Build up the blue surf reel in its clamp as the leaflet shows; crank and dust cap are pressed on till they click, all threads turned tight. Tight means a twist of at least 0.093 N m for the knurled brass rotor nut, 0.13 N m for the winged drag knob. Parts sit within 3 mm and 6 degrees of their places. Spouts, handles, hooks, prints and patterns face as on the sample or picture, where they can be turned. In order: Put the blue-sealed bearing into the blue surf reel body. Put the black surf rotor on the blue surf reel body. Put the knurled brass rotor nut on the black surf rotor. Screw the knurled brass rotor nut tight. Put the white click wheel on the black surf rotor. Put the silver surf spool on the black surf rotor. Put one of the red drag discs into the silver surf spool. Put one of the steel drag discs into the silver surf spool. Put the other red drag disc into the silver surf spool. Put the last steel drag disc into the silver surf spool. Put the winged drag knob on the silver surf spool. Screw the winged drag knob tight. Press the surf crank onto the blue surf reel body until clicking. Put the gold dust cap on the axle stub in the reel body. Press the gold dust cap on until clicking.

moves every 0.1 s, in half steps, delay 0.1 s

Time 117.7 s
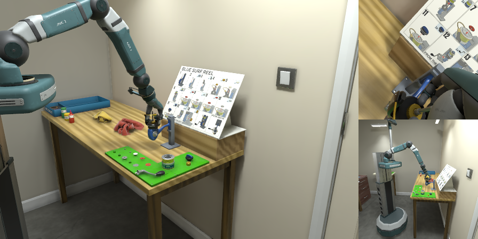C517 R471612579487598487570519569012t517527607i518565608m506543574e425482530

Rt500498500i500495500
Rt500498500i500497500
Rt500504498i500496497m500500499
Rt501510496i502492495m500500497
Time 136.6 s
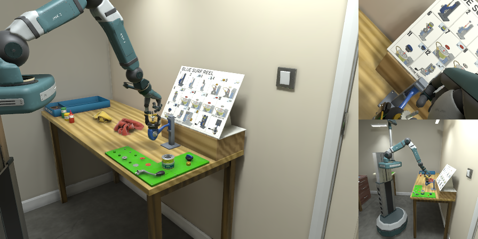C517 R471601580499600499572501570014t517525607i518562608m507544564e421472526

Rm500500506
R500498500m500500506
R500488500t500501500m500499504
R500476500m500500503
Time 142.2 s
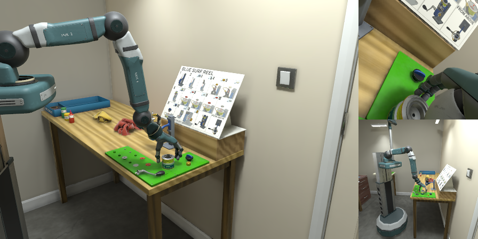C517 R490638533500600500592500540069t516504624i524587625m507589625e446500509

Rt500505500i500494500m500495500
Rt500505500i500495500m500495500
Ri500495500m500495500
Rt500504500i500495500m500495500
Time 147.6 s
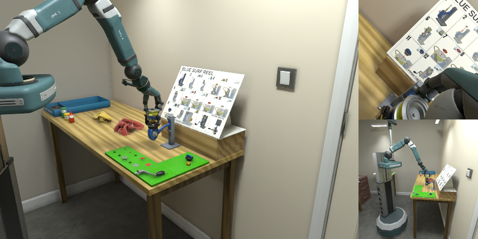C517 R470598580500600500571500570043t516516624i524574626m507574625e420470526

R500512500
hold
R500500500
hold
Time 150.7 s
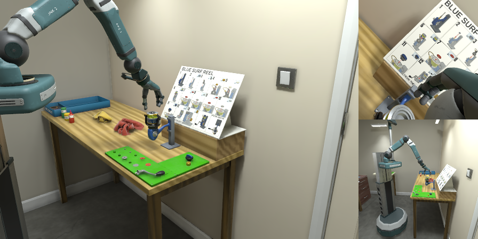C517 R470590580500600500571500570064t515505625i523589626m506579624e417464523

Rt501484498i494514497m501473456
Rt500490498i496508498m501489470
hold
Rm500499495
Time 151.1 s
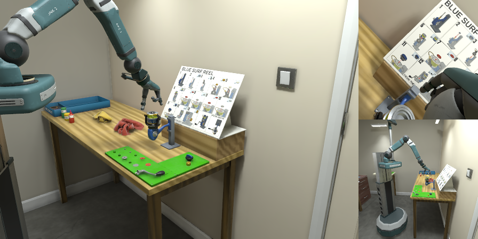C517 R470590580500600500571500570072t515488623i516606624m506544577e417464523

hold
R507500495500502500500t500515501i499488502
R515502488500504500500t500517499
R526512471500508500500t500516496i500487501
R537526449500512500500t500512490i500489493
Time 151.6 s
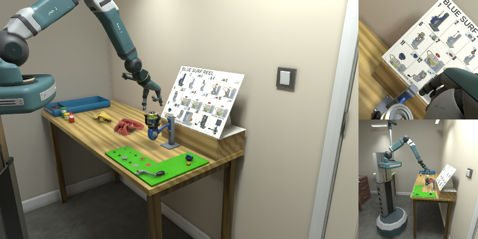C517 R471590579500600500572500569056t515499624i515596626m506543574e418464522

R534546434500514500500t501511485i500489489
R513566430500512500500t501511487i501489483
R495582430500510500500t501509492i501490488
R485588432500508500500t500503497i501491493
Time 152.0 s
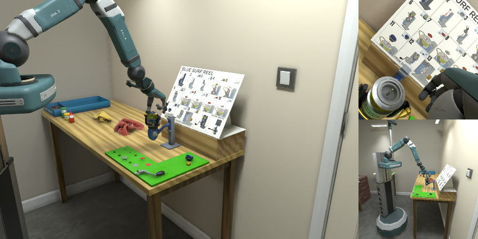C517 R477599567500600500578500562032t516515610i515581615m506543574e424469520

R485586432500508500500t500504499i500497498
R483588431500508500500t500500499i500499499
R483588433500510500500t500503499i500498499m500500499
R483588433500510500500t500502500i500498500m501500500
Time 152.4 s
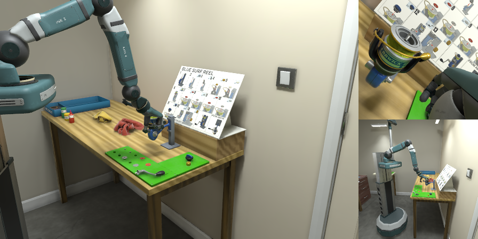C517 R473618553500600500582500557024t516520607i516574608m506543574e432480520

R485584436500510500500t500501500i500498500m500500499
R486578439500510500500t500501500m500500501
R487562451500508500500
R490542466
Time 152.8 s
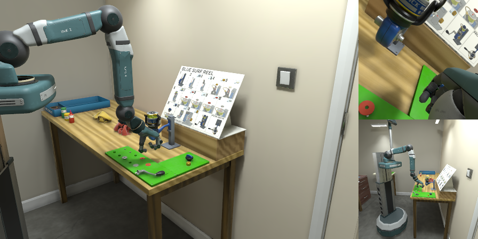C517 R470636540499600500586500551021t516522606i517572607m506543574e440495518

R497522480500502500500
R500508491500502500500
Rm500500499
hold
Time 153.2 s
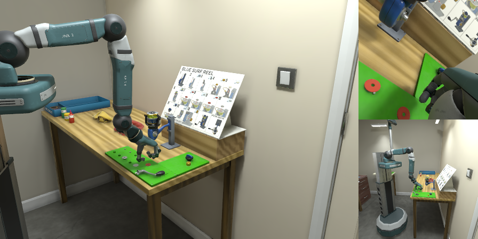C517 R468642535499600500588500548020t516522606i517572607m506543575e443501516

hold
hold
R500508504501498498500
R499518506
R498524508500498500500
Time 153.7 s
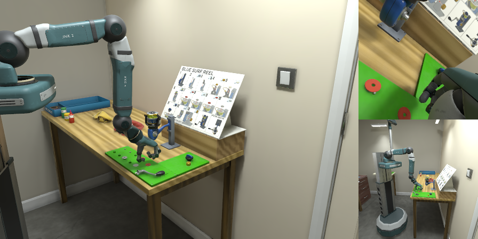C517 R468643536500600500587500549020t516522606i517572607m506543574e443502517

R499526506500498500500
R500524504
R499520502
hold
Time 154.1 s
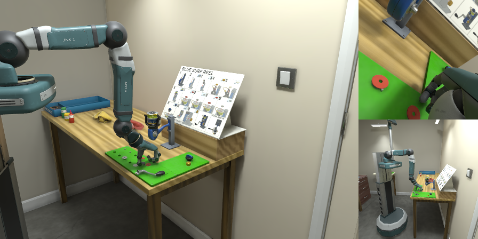C517 R468648537500600500587500550020t516522606i517572607m506543574e443507518

hold
R498502499t501505501i500496501
Rt501505500
Ri501496500
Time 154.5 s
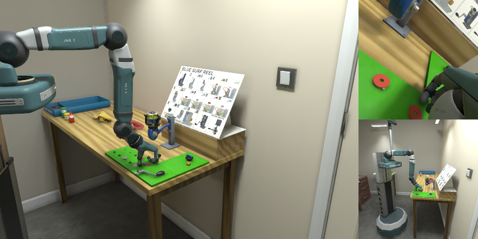C517 R468649537501600500587499550018t517524606i517570607m506543574e443508518

Ri501495500
Rt500501500
Rt500501500i500496500
Rt500502500i500496500
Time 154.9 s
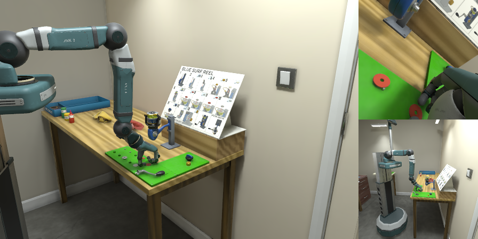C517 R468649537500600500587499550012t517527606i518565607m506543574e443508518

Rt500503500i500496500
Rt500501500i500500501
Rt500502499i500499499m500500499
Rt500503499i500497499m500500497
hold
Ri501496499m500500497
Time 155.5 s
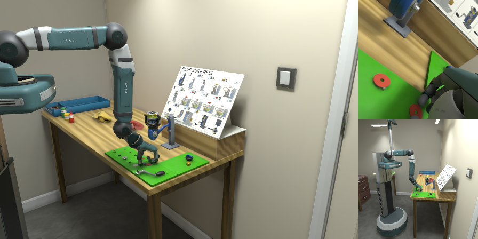C517 R468649537500600500587499550010t517529606i518564607m506543573e443508518

Rm500500497
Rm500500497
hold
R500496500m500500497
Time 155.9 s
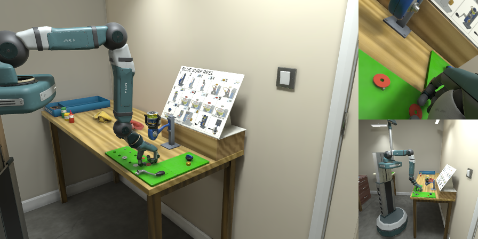C517 R468649537500600500587499550010t517529607i518564608m506543568e443508518

R500490500
R500482500
R502472501t500503498m500501498
R502456505500498500500
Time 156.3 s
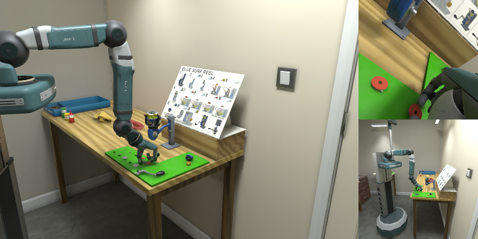C517 R468646537500600500587500550010t517529607i518564608m506543566e443506518

R502440514500496500500
R504422527500494500500
R506412537500494500500
R509406540500492500500
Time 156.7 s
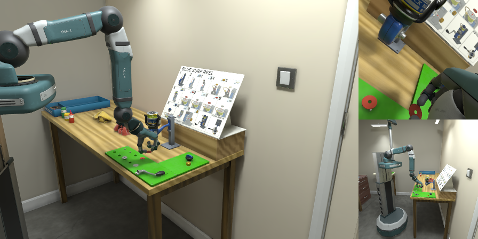C517 R469635540501600500586499552010t517529607i518564608m506544565e440494518

R508406542500492500500
R505406543499492502500
R506406546499494502500
R505412552500492500500
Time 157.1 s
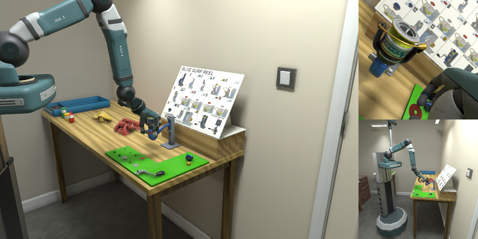C517 R470612550500600500582500557010t517529607i518564608m506544565e432476518

R505420561500490500500
R502432575500488500500
R499448585500486500500
R498468589500486500500
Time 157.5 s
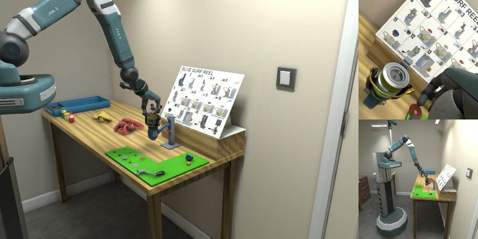C517 R471596563501600500577500563010t517529607i518564608m506544565e422465518

R496486583500488500500
R495496563502492501500
R496500538503494499500
R497500519
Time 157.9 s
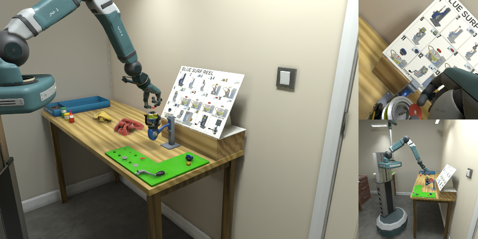C517 R471593577500600500573500569010t517529607i518564608m506544565e419466523

hold
hold
hold
R498506499499500502500
R497512496
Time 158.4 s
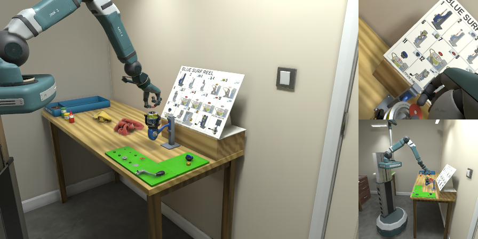C517 R471593580501600501572499570010t517529607i518564608m506544565e419466524

R499516497
R501518498
R500518500
R500516500
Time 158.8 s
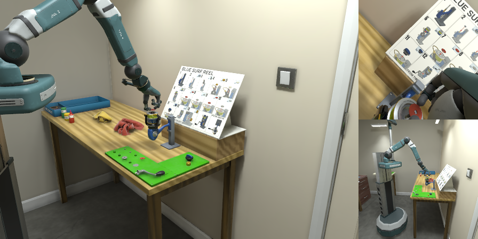C517 R470597579500600500572500570010t517529607i518564608m506544565e420468525

R500514500
R500512500
hold
hold
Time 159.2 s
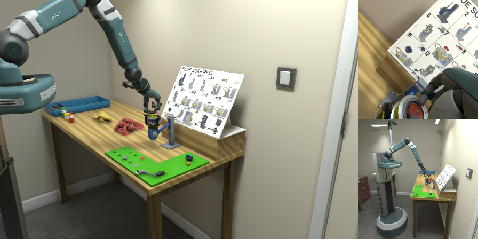C517 R470600579500600500572500570010t517529607i518564608m506544565e421471526

hold
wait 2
Rt500501499i500498499
Rt499500500i500499500
Rt500498500i500502500
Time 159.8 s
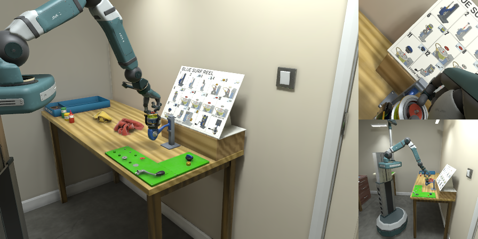C517 R470600579500600500572500570010t517529607i518564608m506544565e421471526

Rt500495502i500505500
Rt500495500i500506500m500500501
Ri499504500m500499505
Ri499502500
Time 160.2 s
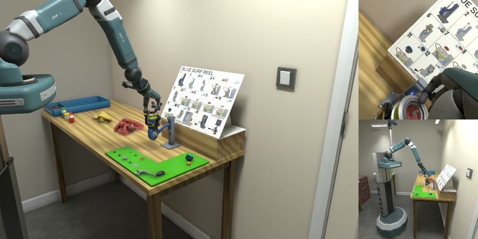C517 R470600580500600500572500570016t517525608i518568608m506544565e421471526

Rm500500506
R500494500
R500484500
R501474498m500500502
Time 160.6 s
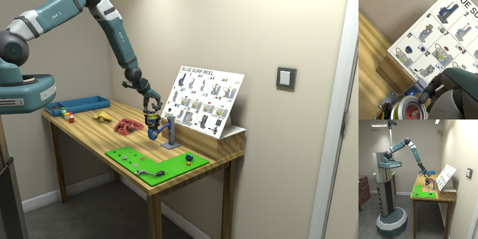C517 R470599580500600500572500570018t517524607i517570608m506544571e421471526

R501472498
R500478500m500500502
hold
hold
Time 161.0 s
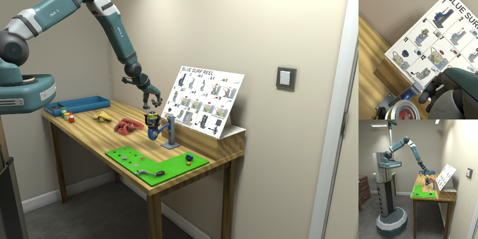C517 R470594580500600500572500570018t517524607i517570608m506544573e419467524

hold
R499496488500502500500t500498500i500502500
R498492472500504500500
R498496443500508500500
R497506418500512500500
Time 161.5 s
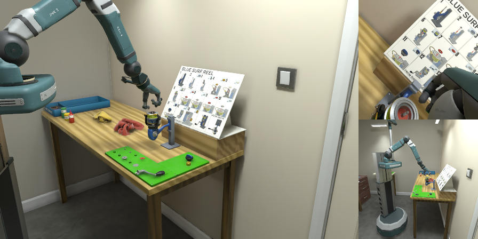C517 R470593577500600500573500569020t517522607i517571608m506544574e419465523

R489528407499514502500
R483550406499512502500
R478572419500510500500
R475586434500508500500
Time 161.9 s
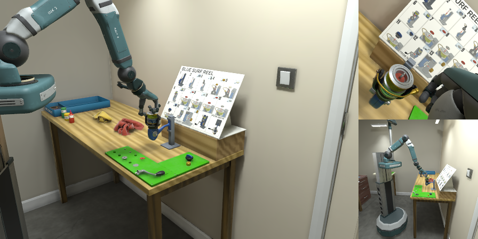C517 R468599559500600500579500562021t517522607i517572608m506544574e422464518

R474592442500506500500
R472594445500506500500
R471596447500506500500
R472596450500506500500
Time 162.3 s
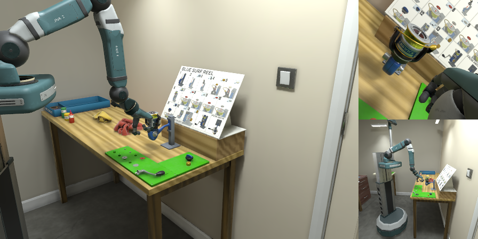C517 R462618546500600500582500557021t517522607i517572608m506544574e431478520

R475590452500506500500
R475580456500506500500
R481558466
R489536478500502500500
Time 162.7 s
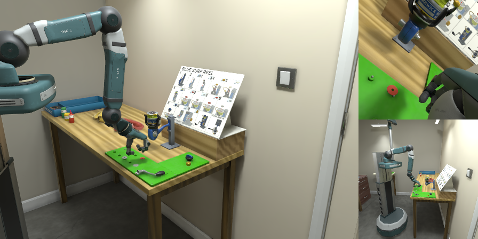C517 R456637536500600500584500554021t517522607i517572608m506544574e439496521

R494518490
hold
hold
hold
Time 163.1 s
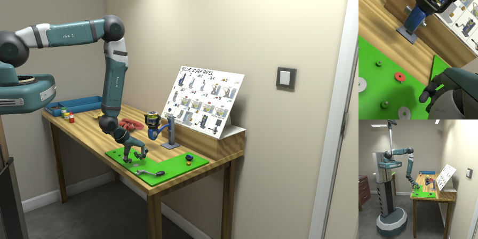C517 R454642534500600500585500553021t517522607i517572608m506544574e440502520

hold
R501508503500498500500
R501518507
R500524509500498500500
R499526506500498500500
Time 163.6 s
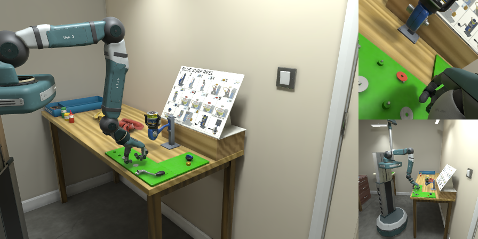C517 R455644535500600500584500554021t517522607i517572608m506544574e440503521

R501524503
R500520500
R500510500
hold
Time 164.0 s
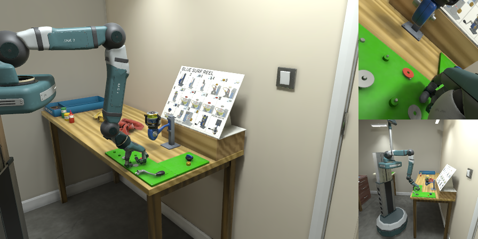C517 R455649535500600500584500554021t517522607i517571608m506544574e441508522

Rt500505500i500495501
hold
hold
Rt500503500i500495500
Ri500495500
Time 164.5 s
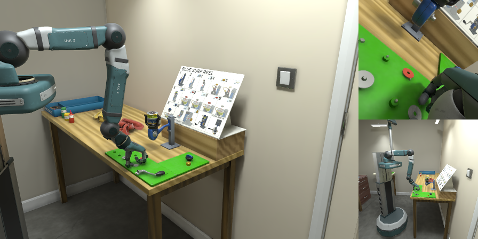C517 R455649535500600500584500554014t517526607i517567608m506544574e441509522

Rt500502500
Rt500503500i500495501
Rt500499500i500499500
Rt500501499i500498499m500500499
Rt500503498i500497498m500500497
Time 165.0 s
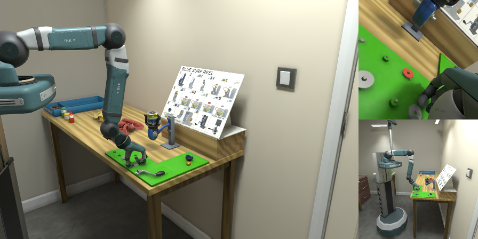C517 R455649535500600500584500554011t517527607i518563608m506544574e441508522

Ri501496499
Rm500500497
Rm500500497
Rm500500497
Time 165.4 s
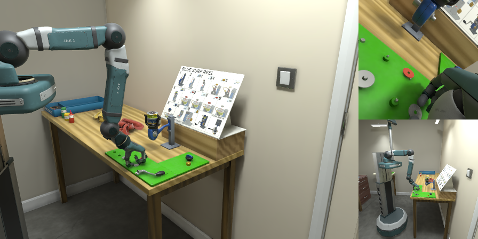C517 R454649535500600500584500554010t517528607i518563608m506544570e441509522

hold
Rm500500497
R500496500
R500490500
R500482500m500501498
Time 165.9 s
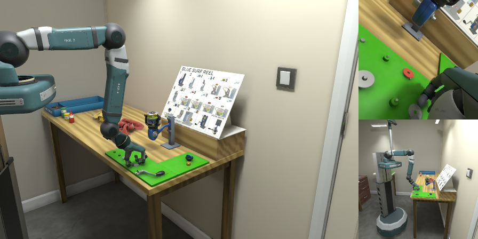C517 R454649535500600500584500554010t517529607i518563608m506544566e441508522

R502472501
R505454507500498500500
R512436517t500501499i500496498
R519420530500496500500m500499502
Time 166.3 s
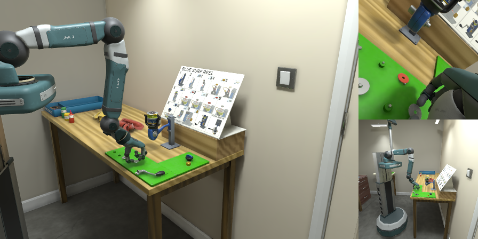C517 R455642536500600500584500555010t517529607i518563609m506545565e440502522

R525412540500494500500
R527410543499494502500m500499503
R527408545499496502500
R528408546500496500500
